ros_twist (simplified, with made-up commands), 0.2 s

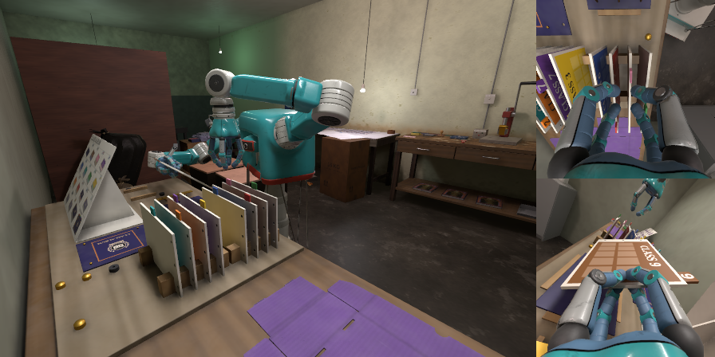R 465 115 147, -36 93 -2, 93 36 -12, 4, tips 0 -8 122, 8 0 123, 0 9 123, -9 0 123. L 320 438 233, 0 0 -100, -42 -91 0, 24, tips 0 18 123, 19 0 123, 0 -19 123, -19 0 124. Base. Camera 452 1148 410, -32 -90 -30, -94 34 -1

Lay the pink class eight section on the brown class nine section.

right_twist: {linear: {x: 0.028, y: -0.090, z: -0.093}, angular: {x: -0.49, y: 1.13, z: -0.02}}
right_gripper: {position: 0.000}
right_thumb: {thumb_x: 0.000, thumb_y: 0.000, thumb_z: 0.000}
right_index: {index_x: 0.000, index_y: 0.000, index_z: 0.000}
right_middle: {middle_x: 0.000, middle_y: 0.000, middle_z: 0.000}
right_ring: {ring_x: 0.000, ring_y: 0.000, ring_z: 0.000}
left_twist: {linear: {x: -0.088, y: 0.163, z: -0.060}, angular: {x: 0.00, y: 0.00, z: 0.00}}
left_gripper: {position: 0.024}
left_thumb: {thumb_x: 0.000, thumb_y: 0.000, thumb_z: 0.000}
left_index: {index_x: 0.000, index_y: 0.000, index_z: 0.000}
left_middle: {middle_x: 0.000, middle_y: 0.000, middle_z: 0.000}
left_ring: {ring_x: 0.000, ring_y: 0.000, ring_z: 0.000}
cmd_vel: {linear: {x: 0.000, y: 0.000}, angular: {z: 0.00}}
